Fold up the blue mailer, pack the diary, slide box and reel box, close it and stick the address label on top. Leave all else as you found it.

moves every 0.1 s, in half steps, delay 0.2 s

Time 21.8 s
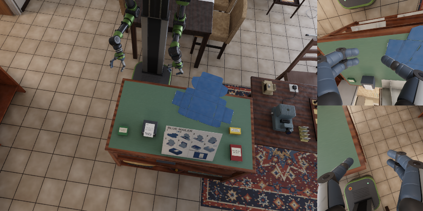C565 R433901525474582449407493537076t500453646i512546647m488546647e464847639 L556901517480597489591514461044t500531629i512470631m488470631e565850615

B500562500
B500564501
B500567501
B500569500
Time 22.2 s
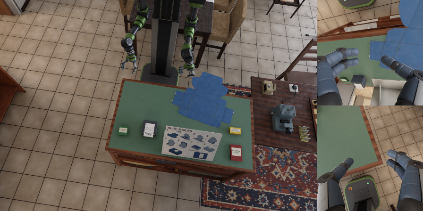C565 R460901520474582449407493537076t500453646i512546647m488546647e490847635 L583901513480597489591514461044t500531629i512470631m488470631e591850611

B500569500
B500569501
B500568501
B500567500
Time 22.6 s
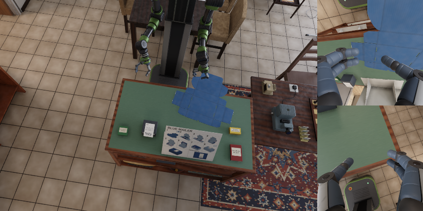C565 R486901516474582449407493537076t500453646i512546647m488546647e513847631 L609901509480597489591514461044t500531629i512470631m488470631e613850607

B500565500
B500562500
B500558501
B500555501
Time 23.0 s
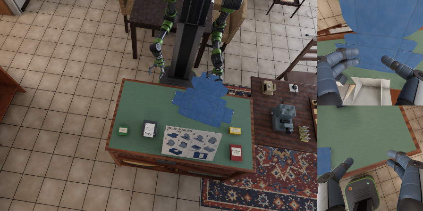C565 R515901512474582449407493536076t500453646i512546647m488546647e541847627 L637901504480597489591514461044t500531629i512470631m488470631e641850603

B500551500
B500546500
B500540500
B500534500
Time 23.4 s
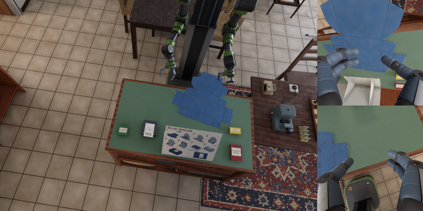C565 R538901508474582449407493536076t500453646i512546647m488546647e565847623 L660901501480597489591515462044t500531629i512470631m488470631e665850599

B500528500
B500522501
B500515500
B500508500
